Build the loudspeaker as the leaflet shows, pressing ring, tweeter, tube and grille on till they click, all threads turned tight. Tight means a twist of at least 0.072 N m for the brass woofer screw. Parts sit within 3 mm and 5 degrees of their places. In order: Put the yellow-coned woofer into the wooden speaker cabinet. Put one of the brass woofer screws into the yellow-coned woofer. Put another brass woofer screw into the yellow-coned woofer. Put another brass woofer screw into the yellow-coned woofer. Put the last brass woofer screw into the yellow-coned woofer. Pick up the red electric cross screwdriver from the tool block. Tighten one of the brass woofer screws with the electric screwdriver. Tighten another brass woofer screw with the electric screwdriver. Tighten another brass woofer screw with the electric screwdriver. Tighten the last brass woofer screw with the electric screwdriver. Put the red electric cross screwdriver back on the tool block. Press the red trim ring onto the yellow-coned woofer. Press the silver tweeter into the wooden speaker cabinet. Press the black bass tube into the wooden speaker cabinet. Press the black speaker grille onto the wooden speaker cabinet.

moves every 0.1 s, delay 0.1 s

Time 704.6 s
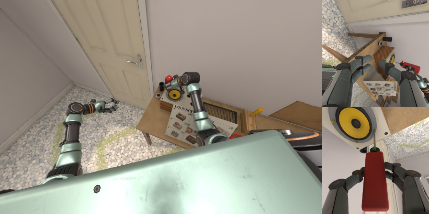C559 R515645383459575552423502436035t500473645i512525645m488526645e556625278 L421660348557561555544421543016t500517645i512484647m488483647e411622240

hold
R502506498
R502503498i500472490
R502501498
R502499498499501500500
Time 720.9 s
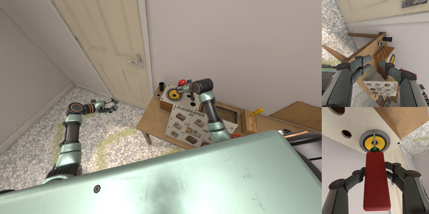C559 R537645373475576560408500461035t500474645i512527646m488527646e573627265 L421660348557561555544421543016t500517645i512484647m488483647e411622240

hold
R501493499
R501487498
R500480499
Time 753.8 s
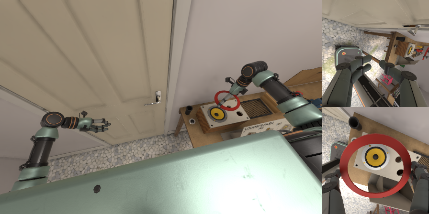C559 R606645347500600499581500559126t500416640i512583641m488583641e626584271 L419653306564575519569434530016t500517645i512484647m488483647e392613216

R502527495
R503535494501502500500
R503541493501502500500
R503542493501502500500
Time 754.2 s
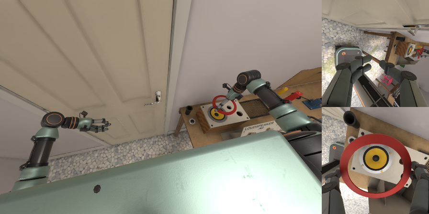C559 R607658346500600499582500557126t500416640i512583641m488583641e622592268 L419653306564575519569434530016t500517645i512484647m488483647e392613216

R503541494501502500500
R503536494501503500500
R501527496
R500518498
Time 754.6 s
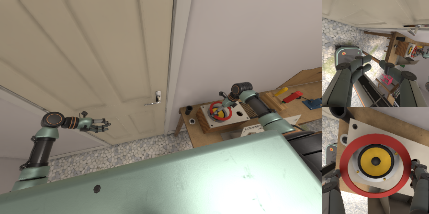C559 R608674344500600500584500554126t500416640i512583641m488583641e617601266 L419653306564575519569434530016t500517645i512484647m488483647e393613216

R500508499
hold
R500499499
hold
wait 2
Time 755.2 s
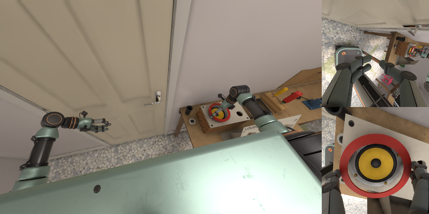C559 R609676344500600500584500554126t500416640i512583641m488583641e615603266 L419653306564575519569434530016t500517645i512484647m488483647e393613216

R500503499
R500508500
R500510500
R500509499
R500507498
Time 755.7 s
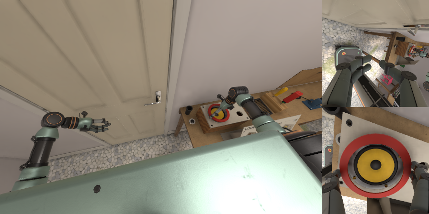C559 R609680344500600500584500554126t500416640i512583641m488583641e613605266 L419653306564575519569434530016t500517645i512484647m488483647e393613216

R500505499
R500504499
R500504499
hold
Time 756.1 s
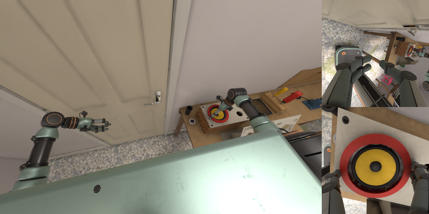C559 R609682344500600500584500554126t500416640i512583641m488583641e611606266 L419653306564575519568434530016t500517645i512484647m488483647e393613216

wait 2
Rt500506503i500496502m500494503
Rt500499500i500500501m500500501
Rt500498499i500502499m500502499
Rt500498498i500503498m500503498
Rt500497497i500504497m500503497
Rt500497497i500503497m500503497
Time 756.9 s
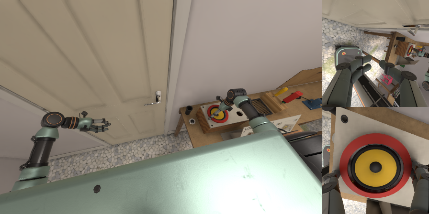C559 R609683344500600500584500554126t500413637i512587639m488587639e611606266 L419653306564575519569434530016t500517645i512484647m488483647e393613216

Rt500497498i500502498m500503497
Rt500498499i500502499
R500497499i500502499
R500492499
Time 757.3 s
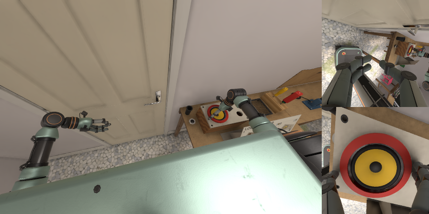C559 R609682344500600500584500554126t500410636i512589637m488589637e611606266 L419653306564575519569434530016t500517645i512484647m488483647e393613216

R500487499t500499500
R500485498
R501488498
hold
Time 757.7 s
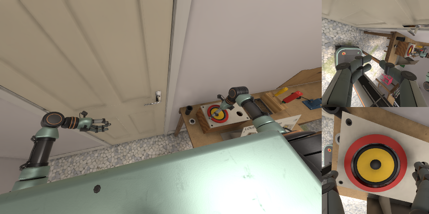C559 R609677344500600500584500554126t500409636i512589637m488589637e615603266 L419653306564575519568434530016t500517645i512484647m488483647e393613216

hold
hold
Rt500511507i500491506m500493505
Rt500515509i500487508m500489507
Rt500515509i500488508m500489508
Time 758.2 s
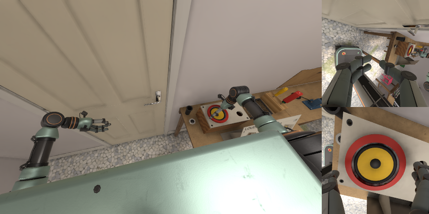C559 R609677344500600500584500554126t500417641i512583641m488584640e615603266 L419653306564575519568434530016t500517645i512484647m488483647e393613216

Rt500511505i500488506m500490507
Rt500507502i500491503m500490504
Rt500499500i500495502m500494503
Ri500497500m500494501
